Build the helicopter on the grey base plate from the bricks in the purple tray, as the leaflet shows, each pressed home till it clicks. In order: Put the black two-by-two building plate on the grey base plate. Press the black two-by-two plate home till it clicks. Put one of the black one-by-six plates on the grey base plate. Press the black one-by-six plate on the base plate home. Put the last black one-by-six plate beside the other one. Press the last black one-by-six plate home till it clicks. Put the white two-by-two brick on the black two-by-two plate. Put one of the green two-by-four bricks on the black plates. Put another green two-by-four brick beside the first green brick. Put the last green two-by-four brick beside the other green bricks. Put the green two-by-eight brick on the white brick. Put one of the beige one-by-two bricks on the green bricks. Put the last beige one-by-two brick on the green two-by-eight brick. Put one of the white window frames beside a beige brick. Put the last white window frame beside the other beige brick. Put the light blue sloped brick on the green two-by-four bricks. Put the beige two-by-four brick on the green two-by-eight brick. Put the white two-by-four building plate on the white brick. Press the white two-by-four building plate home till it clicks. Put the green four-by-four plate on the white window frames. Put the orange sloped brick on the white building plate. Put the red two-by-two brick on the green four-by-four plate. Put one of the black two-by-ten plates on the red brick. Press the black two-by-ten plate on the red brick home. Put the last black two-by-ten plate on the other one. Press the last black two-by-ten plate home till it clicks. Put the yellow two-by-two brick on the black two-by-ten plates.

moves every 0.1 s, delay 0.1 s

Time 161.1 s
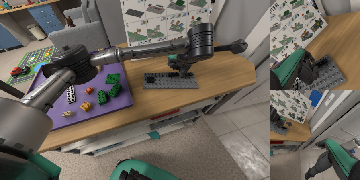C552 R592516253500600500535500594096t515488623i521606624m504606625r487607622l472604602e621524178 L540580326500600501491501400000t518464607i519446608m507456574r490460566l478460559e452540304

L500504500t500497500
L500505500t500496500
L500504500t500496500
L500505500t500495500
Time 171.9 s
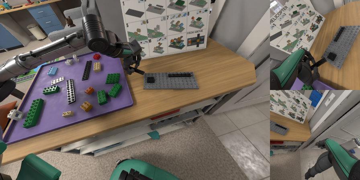C552 R593516253500600500535500594096t515488623i521606624m504606625r487607622l472604602e621524178 L494571327500600499448499415004t518467607i518441608m507455563r490457556l478458551e398535287

L552502485501486500500e559506532
L552502485500486500500e564505527
L552503484500486500500e566504520
L551503485501486500500e565503513
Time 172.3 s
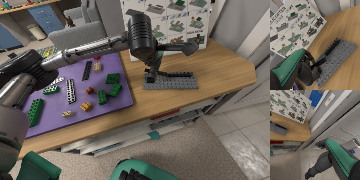C552 R592516253500600500535500594096t515488623i521606624m504606625r487607622l472604602e622524178 L516572321500600499467499405004t518467607i518441608m507455563r490457556l478458551e423538301

L547504485501487500500e561502506
L537510488500490500500e548505501
L527514492500493499500e532506499
L514515496
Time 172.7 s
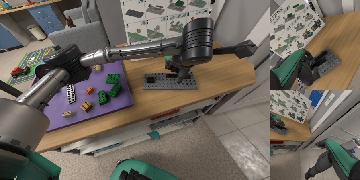C552 R593516253500600500535500594096t515488623i521606624m504606625r487607622l472604602e621524178 L536575315500600499486499401004t518467607i518441608m507455563r490457556l478458551e448540305

L504513498
L500507499500500500500
L499503499
hold
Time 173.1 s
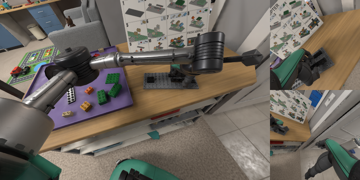C552 R592516253500600500535500594096t515488623i521606624m504606625r487607622l472604602e622524178 L540580314500600499489499401004t518467607i518441608m507455563r490457556l478458551e452542304

hold
L500502499501501500500
L501505498
L500506499501501500500
